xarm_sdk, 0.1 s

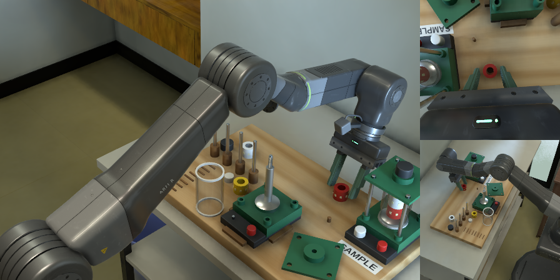R 715 -68 57, -37 0 -93, -1 100 0, 46. Base. Camera -182 -663 946, 53 60 -59, 75 -66 0
arm.set_servo_cartesian([714.7, -67.6, 57.0, 179.8, -22.0, -179.5])
arm.set_gripper_position(358)
base.move(0.0, 0.0, 0.0)

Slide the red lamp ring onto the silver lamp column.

arm.set_servo_cartesian([714.3, -67.8, 57.2, 179.8, -21.9, -179.6])
arm.set_gripper_position(188)
base.move(-0.1, 0.2, 0.0)
